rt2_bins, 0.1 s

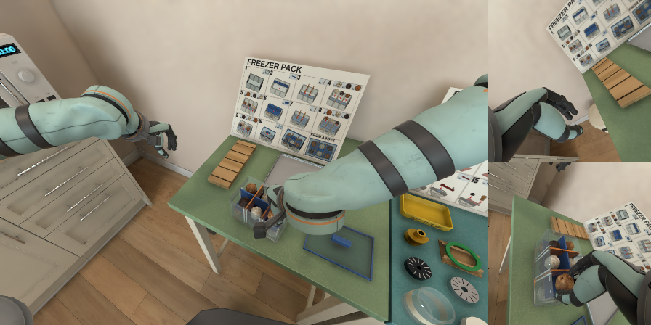R 375 -2 89, -8 -3 -100, 92 37 -9, 15, tips 12 20 105, 13 60 105, 5 37 57. L 483 303 152, 1 0 -100, -100 1 -1, 18, tips 12 -24 105, 20 -54 105, 6 -55 105. Base. Camera 149 18 499, 67 15 -72, 19 -98 -2

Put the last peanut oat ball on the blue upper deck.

0 128 128 128 128 128 128 252 128 128 128 128 128 128 128 128 128 128 128 128 128 128 128 199 128 128 128 128 128 128 128 128 128 128 128 128
